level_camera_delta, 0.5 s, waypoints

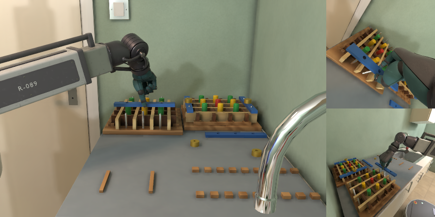R -65 295 1056, 18 98 -3, 1 3 100, 2, tips 15 32 122, 15 66 123, 7 33 70, -8 29 64, -17 31 57. Base. Camera 1338, 0 29 96, 100 -1 0

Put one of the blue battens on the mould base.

R493508503500500501498t501507498i501493499m500500502r500501500l501500503 B500500500
